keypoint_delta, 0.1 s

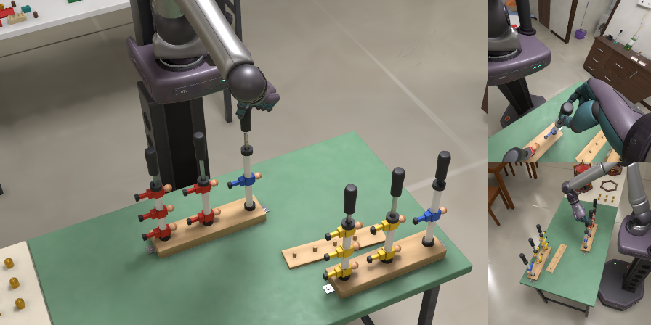R -38 1102 1375, -30 93 22, 58 0 81, 13, tips 15 26 124, 15 63 125, 7 45 63, -10 42 56, -22 42 51. Base. Camera 1464, -3 68 73, 100 4 0

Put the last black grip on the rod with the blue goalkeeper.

R500510500507500511491500489t502517496i503484494m500500500r500499500l501499501 B500500500
